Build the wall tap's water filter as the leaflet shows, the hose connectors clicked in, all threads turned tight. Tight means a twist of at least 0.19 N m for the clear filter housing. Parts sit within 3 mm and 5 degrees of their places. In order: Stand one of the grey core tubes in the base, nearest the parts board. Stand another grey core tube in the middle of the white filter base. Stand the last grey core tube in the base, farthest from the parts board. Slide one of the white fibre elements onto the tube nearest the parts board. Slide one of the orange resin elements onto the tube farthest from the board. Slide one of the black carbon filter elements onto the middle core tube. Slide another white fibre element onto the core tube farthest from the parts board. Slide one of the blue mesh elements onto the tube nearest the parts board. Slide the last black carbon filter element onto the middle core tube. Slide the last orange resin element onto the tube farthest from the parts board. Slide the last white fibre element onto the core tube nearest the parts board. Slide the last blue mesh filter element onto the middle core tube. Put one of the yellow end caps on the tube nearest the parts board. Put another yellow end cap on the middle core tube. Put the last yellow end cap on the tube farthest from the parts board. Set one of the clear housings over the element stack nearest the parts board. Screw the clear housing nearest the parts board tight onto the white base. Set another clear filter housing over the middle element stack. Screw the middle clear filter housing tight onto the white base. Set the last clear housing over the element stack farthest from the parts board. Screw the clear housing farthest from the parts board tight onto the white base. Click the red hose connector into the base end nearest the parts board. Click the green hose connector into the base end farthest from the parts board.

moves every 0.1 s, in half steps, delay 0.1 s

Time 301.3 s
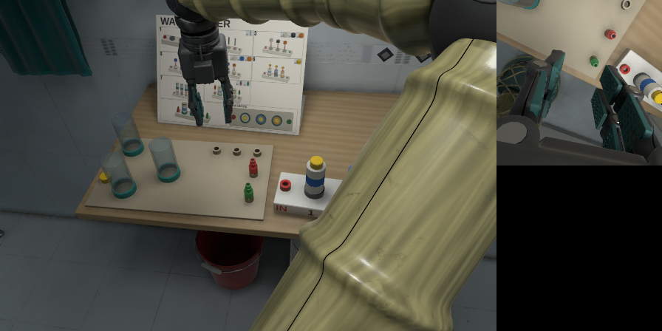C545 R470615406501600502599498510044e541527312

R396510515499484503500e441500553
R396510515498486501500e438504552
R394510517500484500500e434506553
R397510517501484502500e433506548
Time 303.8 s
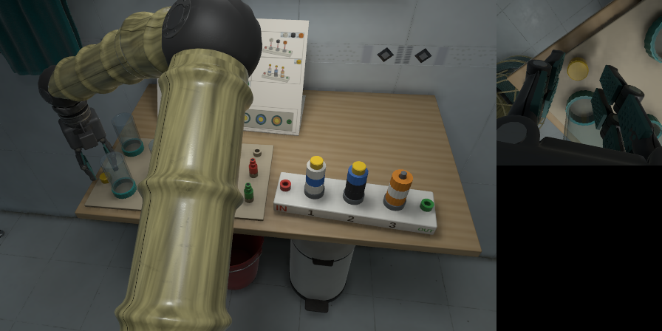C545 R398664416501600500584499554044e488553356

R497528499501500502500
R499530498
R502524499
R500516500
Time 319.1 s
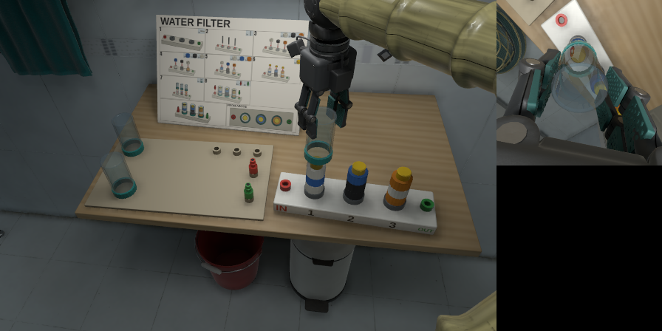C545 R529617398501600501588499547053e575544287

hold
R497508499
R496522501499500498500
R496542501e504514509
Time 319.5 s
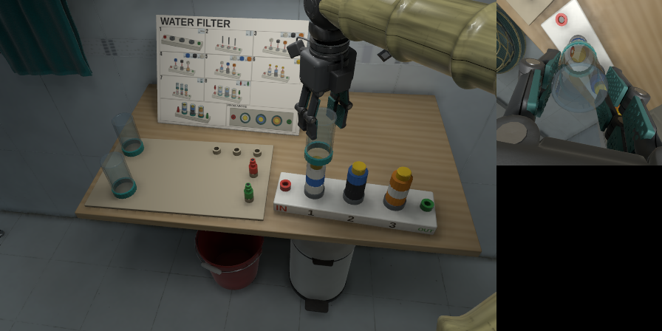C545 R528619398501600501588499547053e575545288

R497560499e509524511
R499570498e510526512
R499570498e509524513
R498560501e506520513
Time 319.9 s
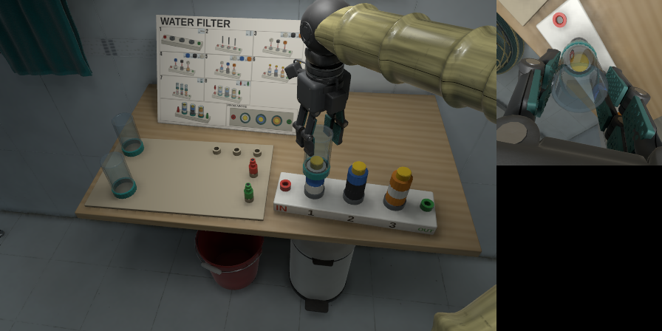C545 R528632398502600500588499547053e576550290

R498542501e504514509
R497530499502500499500e503510505
R499520498
R500516500
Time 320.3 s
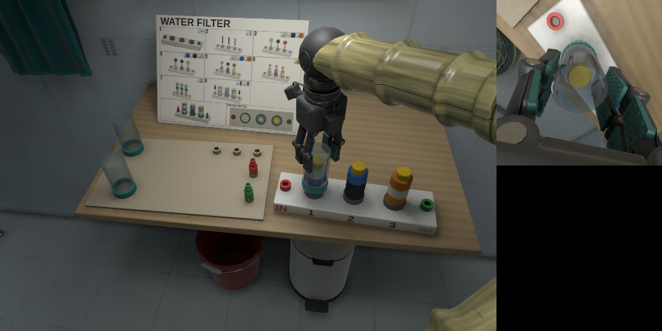C545 R528642398502600501588498547053e577552292

R500512500
hold
R498500501
hold
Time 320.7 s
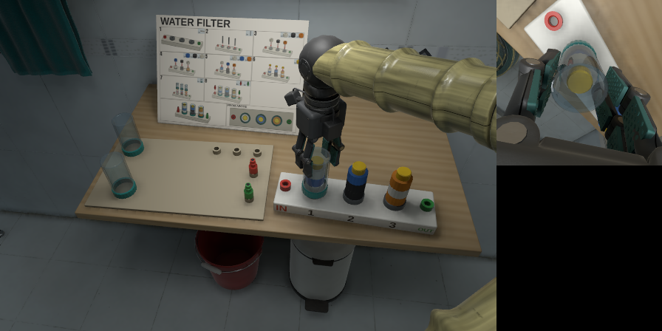C545 R528644398502600501588498547053e577553292

hold
R498502501500514500500
R500504500500534500500
R498504501500564500500e491486501
R498504501503588501500
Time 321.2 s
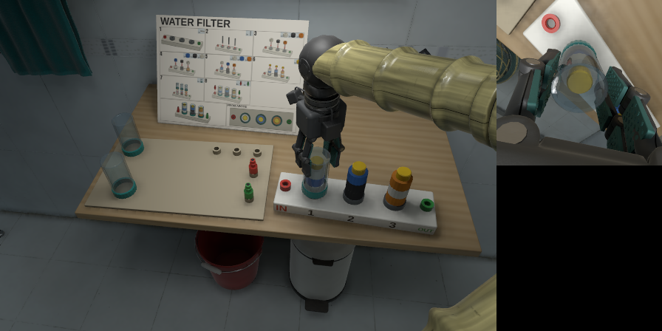C545 R528644398502600501595498530053e576551293

R498504501503600501500e481470503
R498504501502602499500
R498504501500602500500e473466506
R498504501500602500500
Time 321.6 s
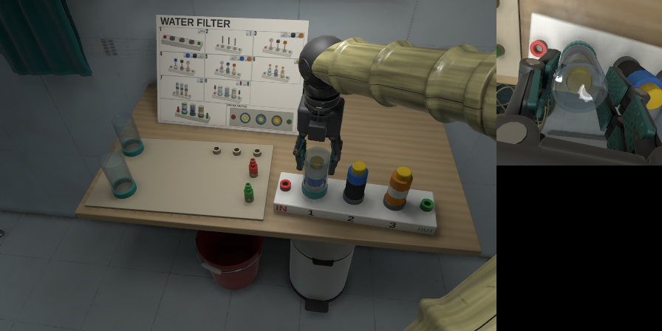C545 R528644398502600501590499457053e571543293

R498504501502600499500e470464505
R497504499502600499500
R497504499503602501500e464460507
R497504499502602499500
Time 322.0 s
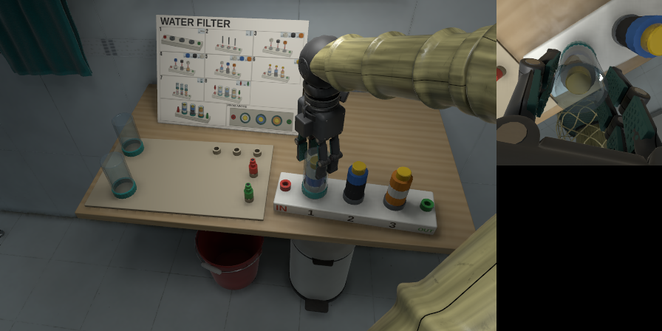C545 R529644398502600501535500406053e563535294

R497504499500602500500e455458512
R496504498500602500500e454460511
R496504498502602499500
R494504499500596500500e445460514
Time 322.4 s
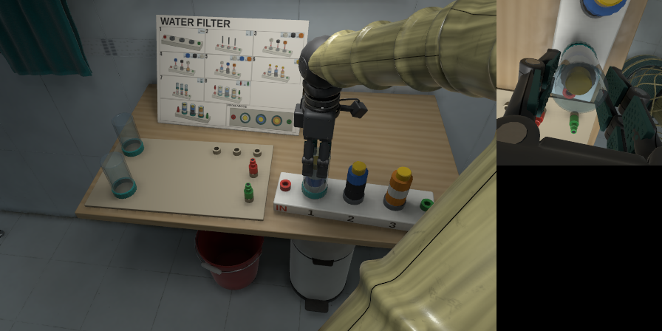C545 R529644398502600501460501408053e552525297

R494504499500560500500
R495504496500520500500
hold
hold
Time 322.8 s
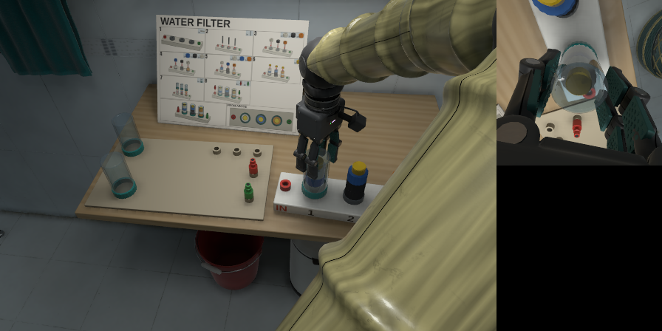C545 R529644398502600501430502429052e548522298

R495504496500500500512
hold
hold
hold
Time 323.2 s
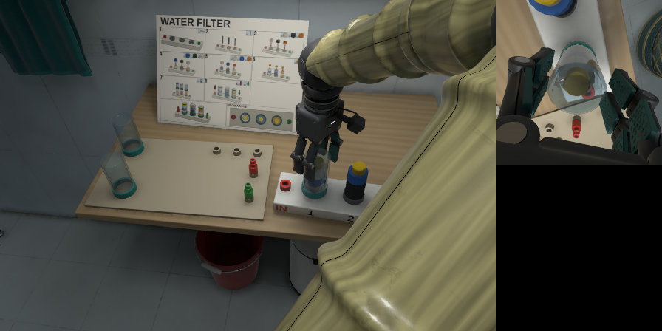C545 R529644398502600501430502429065e548522298

R498500501500476500500e518512498
R498498501498434501500
R503500501497406499500e554542488
R503500501500398500500
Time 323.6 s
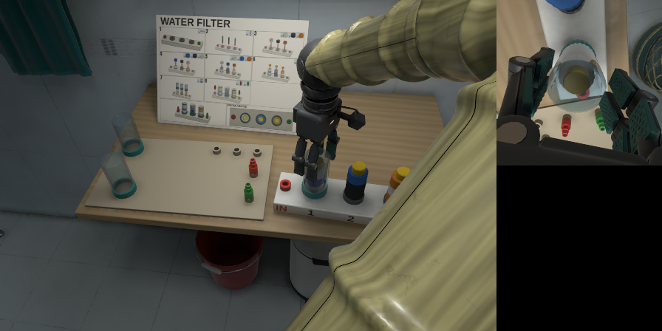C545 R528644398502600501448501415065e552525297

R501500502500398500500e552546488
R500498500500398500500
R500498500497398499500e542544492
R500498500497398499500
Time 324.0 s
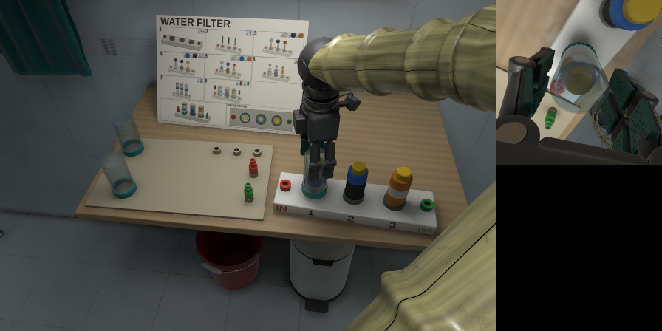C545 R529644398502600501533500406065e565537294

R501500502498398501500e534542494
R498500501498398501500e534542494
R499500498500398500500
R500500500500398500500e526536495
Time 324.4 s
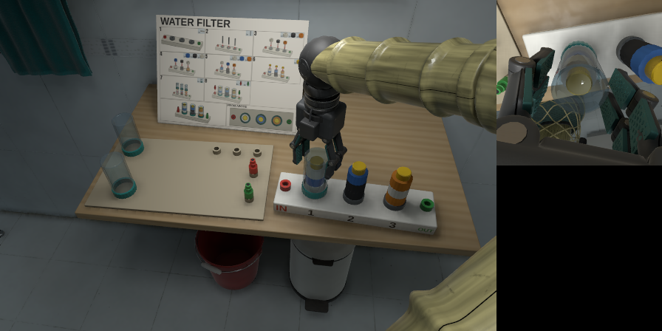C545 R528644398502600501590499457065e572546293

R500500500497400499500e525538498
R500500500497398499500
R500500500500398500500e519532497
R499498498500398500500
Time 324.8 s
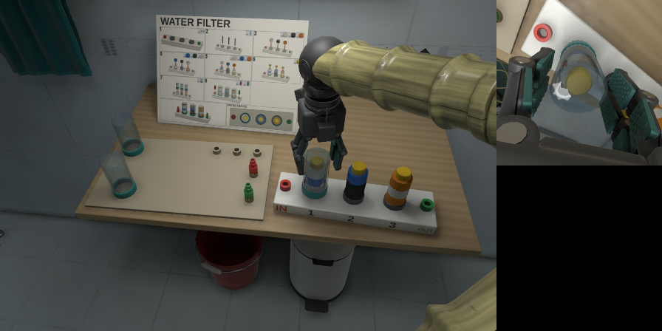C545 R528644398502600501594498533065e577553292

R499500498497398499500e518532498
R499500498497398499500
R500502500498398501500e515528497
R499498498498396501500e515528497
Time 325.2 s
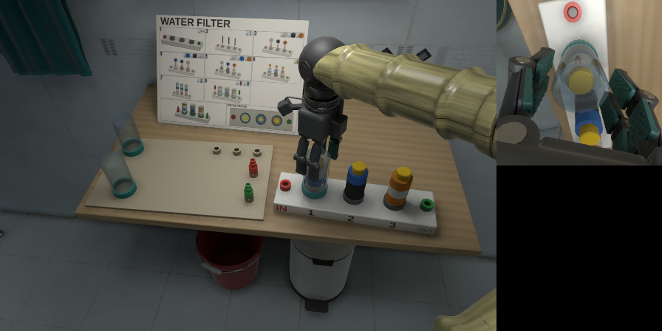C545 R528644398502600501543499590065e581559292

R500498500499398498500
R500500500499398498500e512524500
R499500498497398499500
R502500499498398501500e511524498
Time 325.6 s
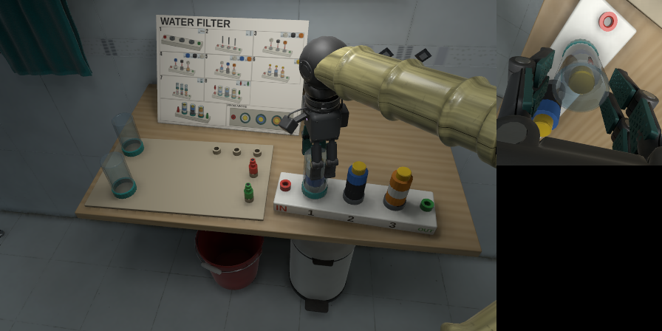C545 R528644398502600501467500594065e583565292

R500500500498398501500
R500500500497398499500e510524501
R500498500499398498500
R500500500497396499500e507520500
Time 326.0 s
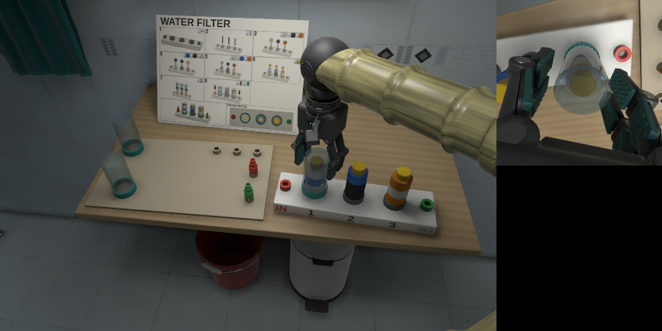C545 R528644398502600501410501543065e585569292

R500500500498420501500
R500500500500464500500
hold
R497498499500500500500
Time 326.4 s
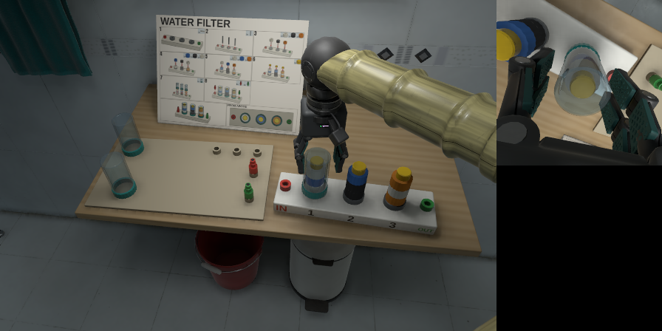C545 R529644398502600501400502498065e586571292

R498500501500500500485
hold
hold
hold
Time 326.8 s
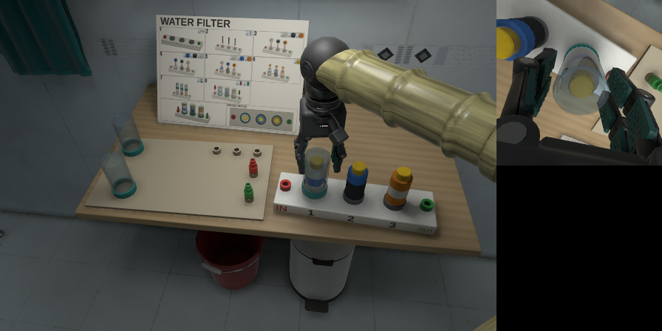C545 R528644398501600501400501497053e586571292

hold
hold
R507504500500516500500
R508506502500536500500
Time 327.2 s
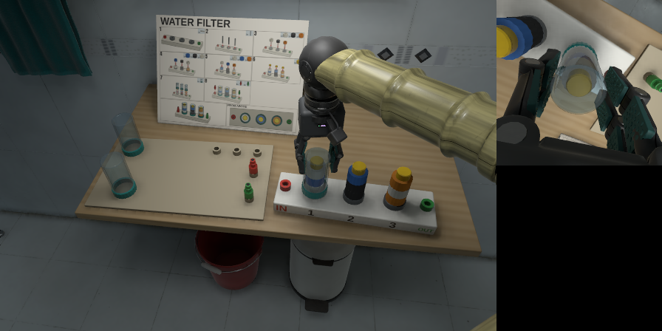C545 R528644398501600501400501499053e586571292

R508506502502564499500e499494498
R507506500502590499500
R507506500502602499500e494484499
R507506500502604499500
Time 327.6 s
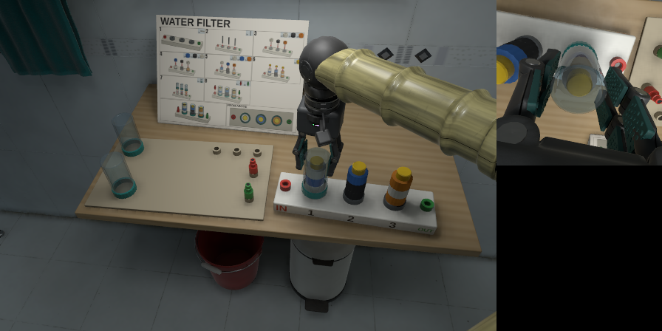C545 R528644398501600501414500550053e585568292

R507506500502604499500e493482500
R507506500502604499500
R506506498502604499500e492480498
R506506498502604499500
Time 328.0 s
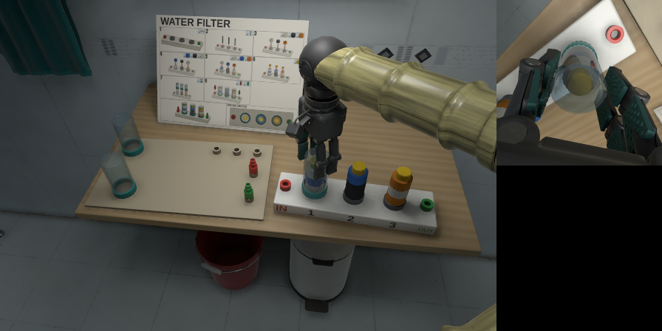C545 R528644398501600501474500596052e583563292

R504506499502604499500e490478499
R504504499502604499500
R504504499502604499500e488476500
R504504499502604499500
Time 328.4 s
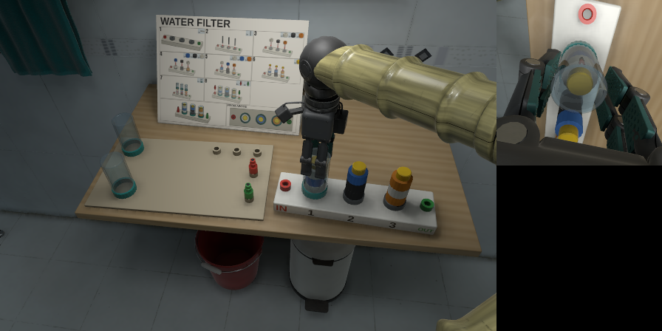C545 R528644398501600501550499587052e580558292

R504504499502602499500e485472503
R503504501501604497500e485474503
R503504501501606497500
R503504501501606497500e478466503
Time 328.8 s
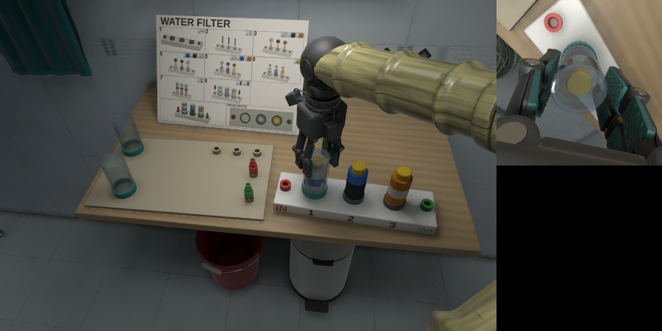C545 R528644398501600500596499527052e576552293

R502504499501606497500
R502504499502610496500e474462505
R500504500501608497500
R500504500501606497500e467458507
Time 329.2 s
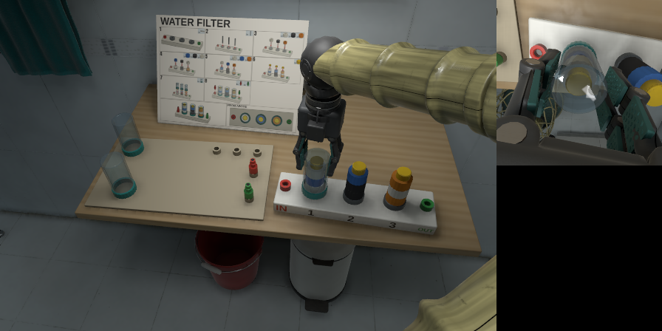C545 R529644398501600501586500448052e571544293

R500504500501608497500
R500504500502610499500e461456509
R500504500502608499500e461458509
R498504501500606500500
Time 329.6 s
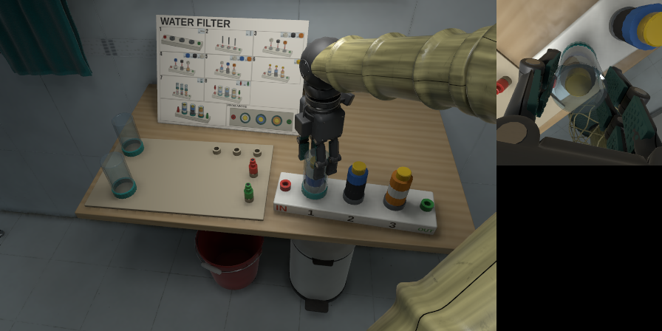C545 R529644398501600501521501402052e563535295

R498504501500608500500e449454514
R497504499499608498500e448456515
R497504499499590498500
R497504499499548498500
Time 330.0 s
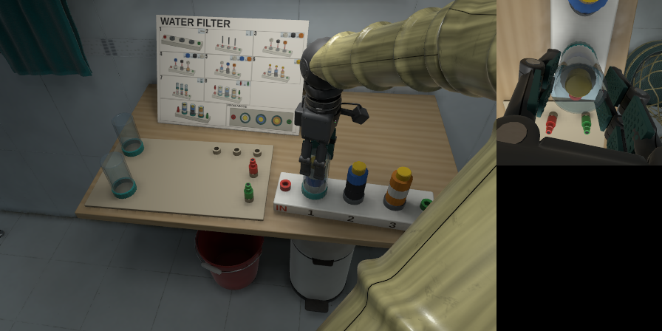C545 R529644398501600501444501417052e552525297

hold
hold
R497504499500500500512
hold
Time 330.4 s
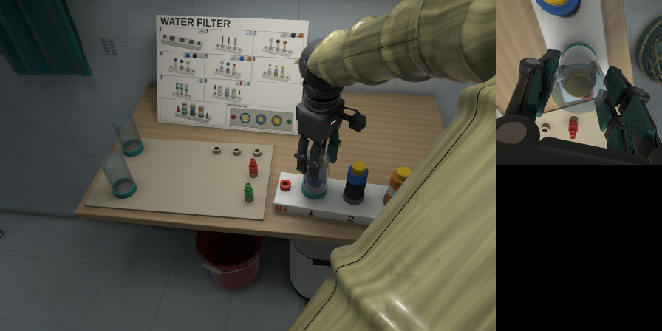C545 R529644398502600500434501425052e551524298

hold
hold
R500498500500496500500
R500498500500464500500e526518493
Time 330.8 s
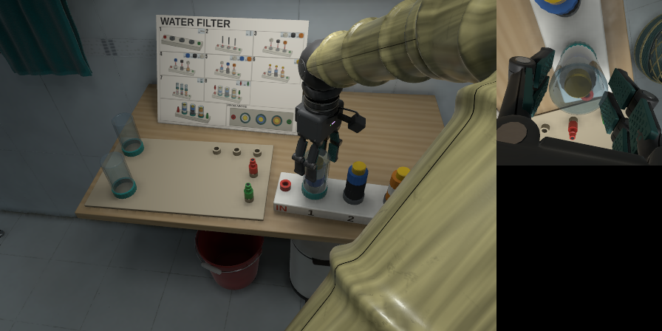C545 R529645398502600500434501425064e551524298

R501500502500424500500
R503500501500404500500e553544487
R501498502500398500500
R500500500498398501500e546546489
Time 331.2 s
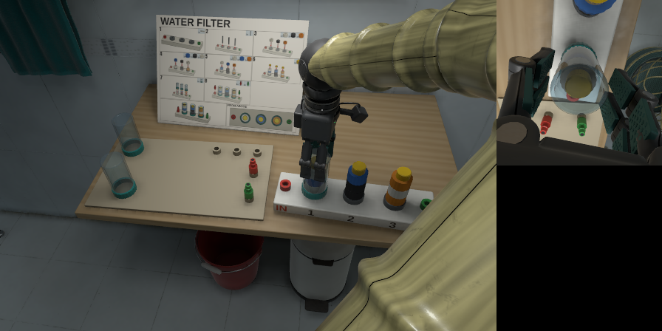C545 R529645398502600501486501401064e561533295

R500500500498400501500e542546492
R500500500500400500500e538544492
R500498500500398500500e534540494
R499500498497398499500e531540496
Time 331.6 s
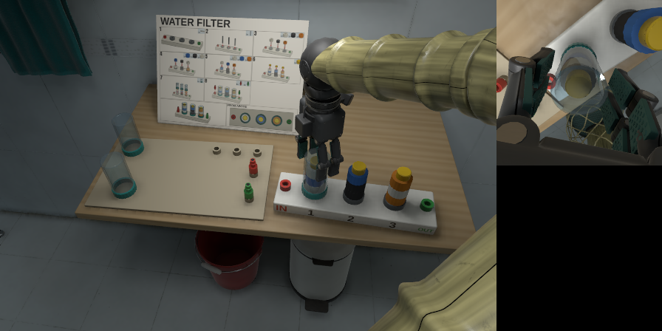C545 R529645398502600501560500420064e570542293

R498500501497398499500
R498500501498400501500e524536496
R500498500500400500500
R502500499500400500500e523534495
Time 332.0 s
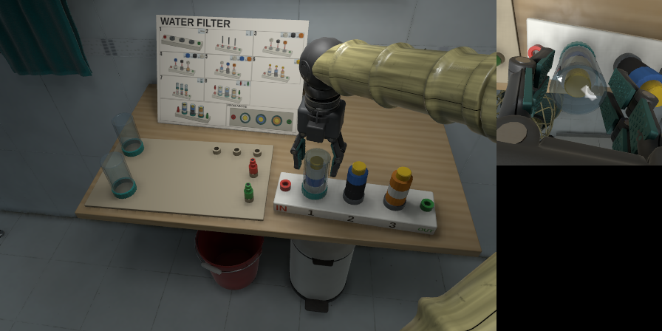C545 R529645398501600500599499485064e575550293

R499500498497398499500
R499500498497398499500e519532500
R498500501500398500500
R500500500500398500500e517530496
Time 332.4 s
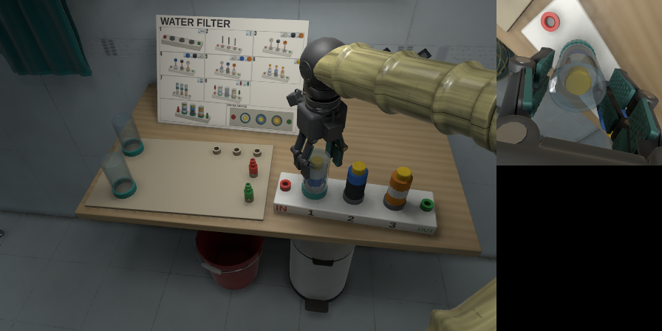C545 R529645398502600500581498559064e579557292

R501500497497398499500
R499500498497398499500e513526498
R498498501497398499500
R500500500497398499500e512526500
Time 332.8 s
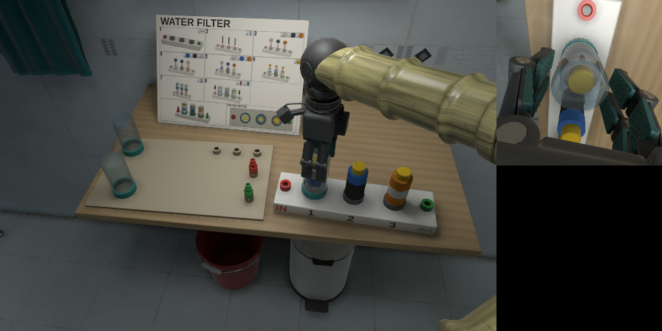C545 R529645398502600501515499599064e582562292

R500500500498400501500
R502500499498398501500e512524497
R502498499500398500500
R499500498500398500500e509522499
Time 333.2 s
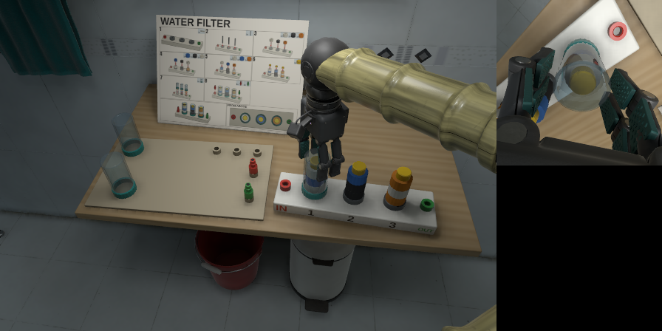C545 R529645398502600500449501586064e584566292

R500500500497398499500
R500500500497398499500e507522503
R500500500497402499500
R500500500500432500500
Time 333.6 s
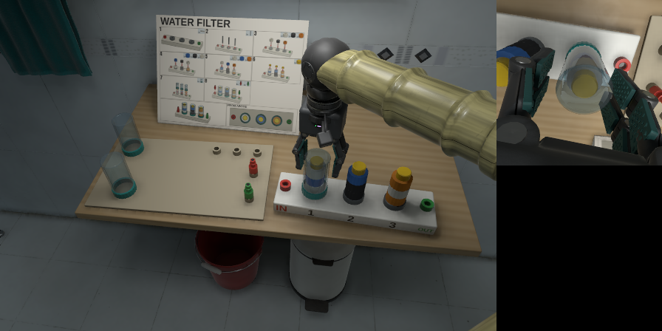C545 R529645398502600500401502516064e586571292

R498498501500474500500
hold
R500500500500500500486
hold
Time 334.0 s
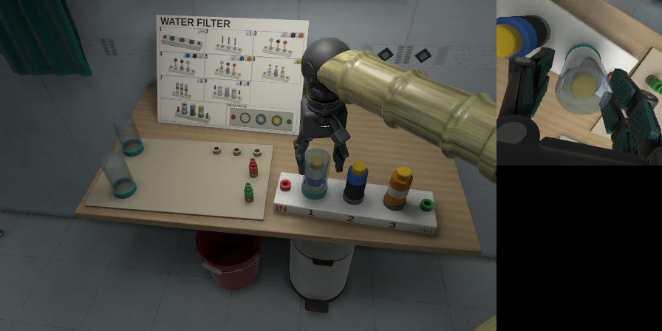C545 R529645398502600501400502495064e586572292

hold
hold
hold
hold
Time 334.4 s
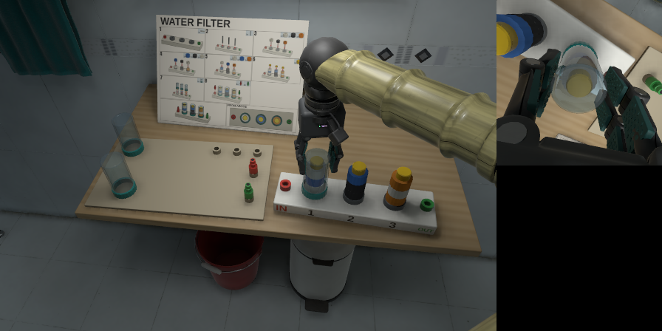C545 R528645398501600501400501495052e586572292

R509504499501516497500e502504499
R509506499501536497500e502502499
R509506499501566497500e497492499
R509506499501592497500e494484499
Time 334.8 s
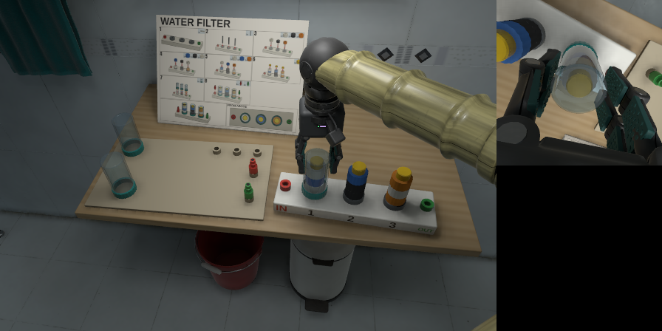C545 R528645398501600501401501513052e586571292

R509506499502602499500e493482500
R509506499502604499500e493480500
R509506499501606497497e491478501
R506506498501604497500e489478502
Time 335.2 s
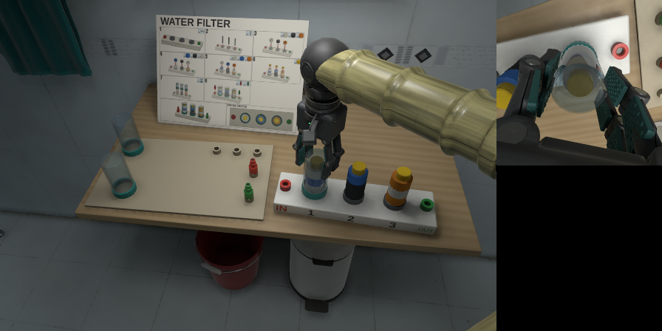C545 R528645398501600501438499578052e584567292

R506506498501604497500
R506506498499604498500e489476502
R506506498501604497500
R506506498501604497500e488476500
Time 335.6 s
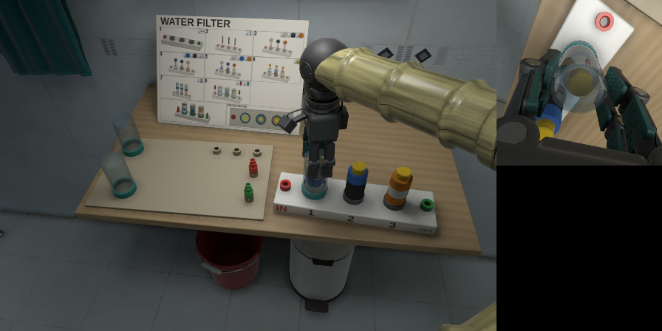C545 R528645398501600501511499599052e582562292

R504504499502604499500
R504504499502604499500e487476502
R504504499501604497500
R504504499501604497500e483472504
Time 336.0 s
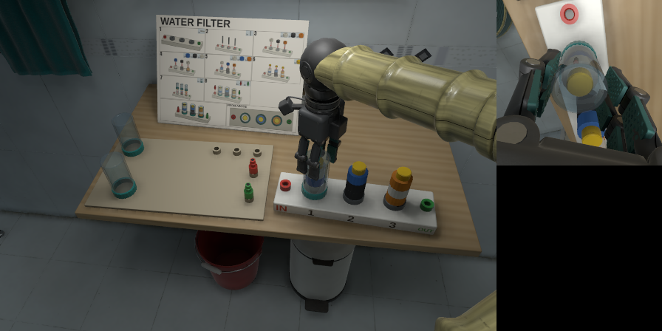C545 R528645398501600501578499563052e579556292

R504504499502604499500
R503504501502604499500e481468503
R503504501501606497500
R503504501501606497500e477464505
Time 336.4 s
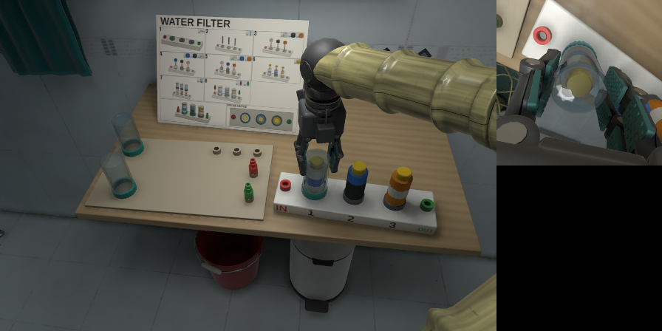C545 R528645398501600501599499489052e575549293

R503504501501608497500
R503504501502610499500e471462507
R503504501501608497500
R503504501501610497500e463458510
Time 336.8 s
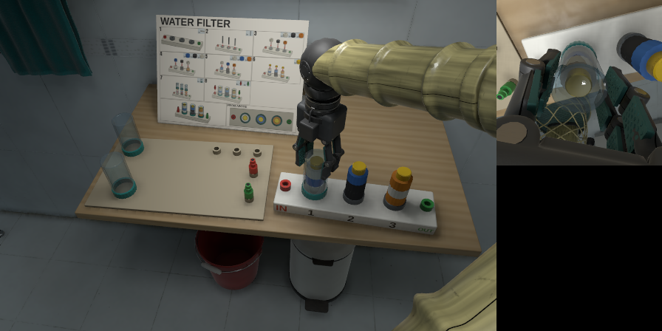C545 R529645398501600501560500420052e569541294

R501504502502610499500
R500504500502610499500e456456510
R500504500501610497500
R500504500499608498500e449454514
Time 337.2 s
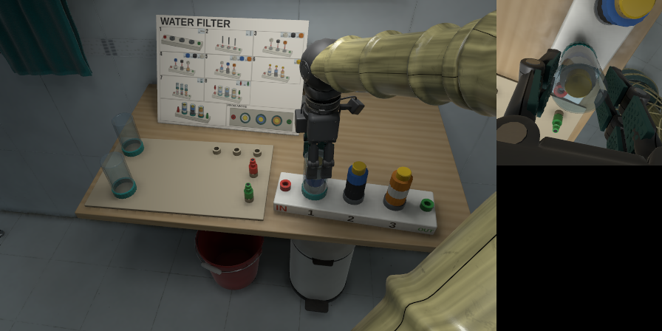C545 R529645398501600501482501402052e559531296

R500504500502596499500
R500504500502554499500
hold
hold
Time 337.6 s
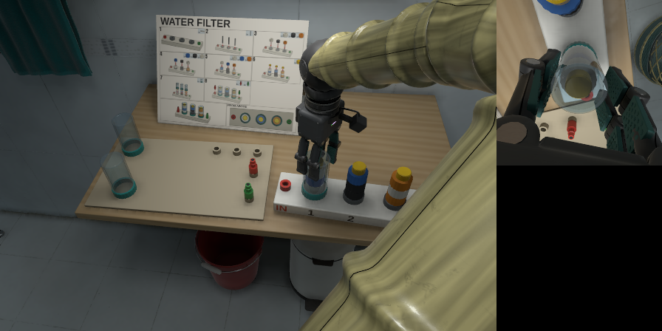C545 R529645398501600501433502425052e553526297

R500504500500500500513
hold
hold
hold
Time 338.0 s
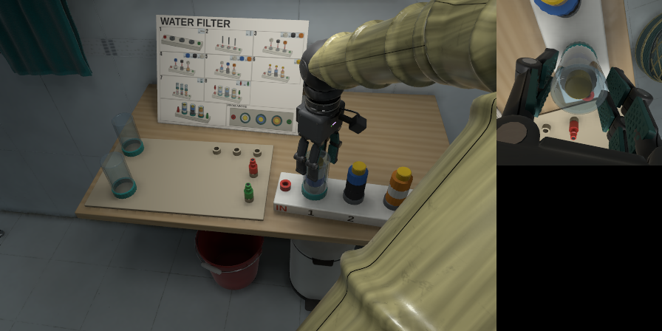C545 R529646398501600501433501426065e553526297

R499498498500498500500
R499498498499468498500e520516494
R500500500499426498500
R501500502498404501500e548544490
